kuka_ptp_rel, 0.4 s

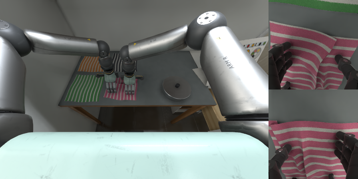R joints 102 1 -119 89 -61 10 -2, 507 32 800, 4 0 -100, -100 0 -4, 98, tips 0 -59 145, 23 58 146, 0 57 146, -23 57 147. L joints 102 29 -120 99 -65 8 -20, 519 161 799, -3 0 -100, 100 0 -3, 97, tips 0 59 145, 23 -56 147, 0 -56 147, -23 -56 147. Torso joints 664. Base. Head 0 58. Camera 124 1 1375, 53 0 -85, 0 -100 0

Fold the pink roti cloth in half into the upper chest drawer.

R: PTP_REL {A1 1.12, A2 0.44, A3 0.24, A4 5.34, A5 0.12, A6 -7.08, A7 4.30}
R: GRIP(98.4)
R: SET_index({index_x 0.0, index_y -1.2, index_z 0.1})
L: PTP_REL {A1 -0.30, A2 -2.25, A3 -0.02, A4 -5.60, A5 -2.27, A6 6.90, A7 -3.42}
L: GRIP(97.7)
